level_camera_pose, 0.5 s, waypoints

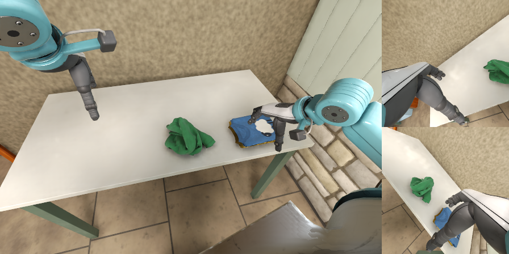R 222 402 336, 0 100 0, -43 0 90, 96, tips 15 -12 123, 21 106 124, 4 106 125. L -216 237 300, 0 100 0, 43 0 -90, 96, tips 15 12 123, 21 -106 124, 4 -106 125. Base. Head -25 48. Camera 1467, 0 74 67, 100 0 0
R556601334500600500457500590096t500500500i500500500m500500500 L446559325500600500543500410096t500500500i500500500m500500500 B500500500 E500500

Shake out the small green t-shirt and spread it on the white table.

R555601334 B638499419
